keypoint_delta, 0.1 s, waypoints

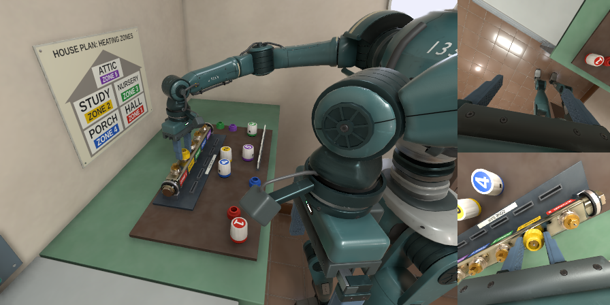R -144 414 640, 0 100 0, -47 0 -88, 36. L 106 284 175, 0 100 0, -7 0 100, 110. Base. Camera 520, 0 54 84, 100 0 0

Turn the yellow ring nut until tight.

R500500499491500461510500539 L500500500 B500500500
